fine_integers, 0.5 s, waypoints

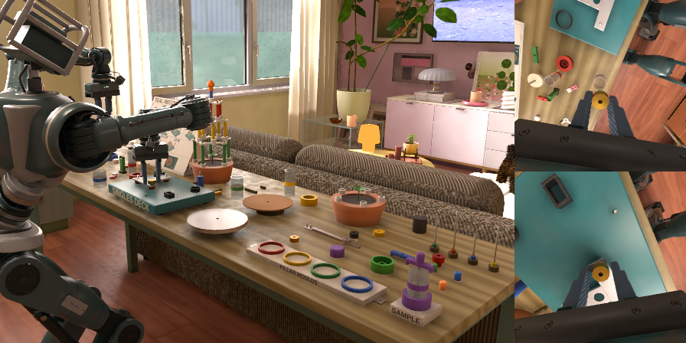R 379 -14 73, 0 0 -100, -94 34 0, 34. L 341 210 262, 0 0 -100, -100 -9 0, 25. Base. Camera -544 -1476 562, 67 69 -26, 72 -70 0
37863,-1422,7306,18071,-25624,10,3408,34107,20967,26226,23238,-21139,71,2467,0,0,0

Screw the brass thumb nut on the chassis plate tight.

37900,-1290,7304,10399,-29619,-8,2208,34117,20982,26246,23239,-21140,72,2156,4,-10,0
